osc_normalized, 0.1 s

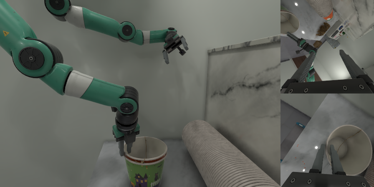R 326 46 161, -17 41 -89, 79 60 12, 18. L 505 205 515, 11 -88 -46, 80 -20 56, 80. Base. Camera 486 -466 473, -19 97 -18, 98 19 -1

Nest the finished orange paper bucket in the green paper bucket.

[0.011, -0.028, 0.087, 0.000, 0.000, 0.000, -0.44, 0.000, 0.000, 0.000, 0.000, 0.000, 0.000, -1.00, 0.000, 0.000, 0.000]
